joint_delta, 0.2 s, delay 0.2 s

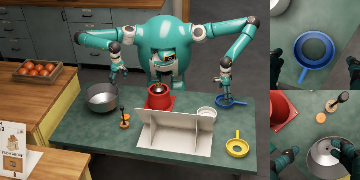R joints 103 88 -65 124 106 -92 104, 404 -259 990, 1 0 -100, 73 -68 0, 64, tips 0 -41 145, 12 40 147, -12 40 147. L joints 64 110 -67 134 -94 62 -123, 318 390 821, 0 3 -100, -98 -19 0, 126, tips 0 75 146, 12 -74 146, -12 -74 147. Torso joints 423. Base. Camera 1942 120 2101, -78 -15 -60, -11 99 -9

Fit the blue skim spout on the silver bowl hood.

R500499500500500499500501t500500500i500500500m500500500 L484511486481509461424500t500499500i500500500m500500500 B500500500
